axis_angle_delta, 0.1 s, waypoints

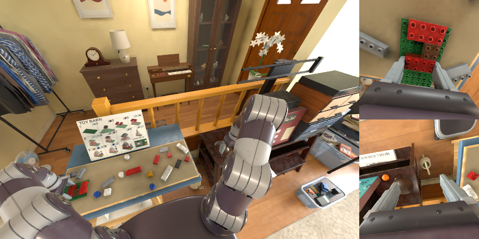R 322 -433 179, 0 0 -100, 0 100 0, 94. L 415 520 37, 0 -1 -100, -100 -3 0, 62. Base. Camera 19 -26 818, 69 -21 -69, -29 -96 0

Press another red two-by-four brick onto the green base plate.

right position: 0.1 0.1 0.1; rotation: -0.99 -0.09 -0.06 0.1
left position: 0.0 -0.1 -0.1; rotation: 0.03 0.80 -0.60 0.7; gripper: 5.2
base: 0.0 0.0 0.0
